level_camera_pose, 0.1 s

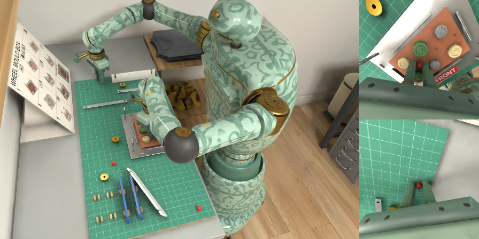R -306 843 1086, 0 100 0, -67 0 75, 19. L -51 828 760, 0 100 0, 61 0 79, 17. Base. Camera 867, 4 70 71, 100 -6 0
R423711522500600500433500575019 L487707440500600500561500579017 B500500500

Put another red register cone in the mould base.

R423711522500600500433500575000 L488703440500600500561500579031
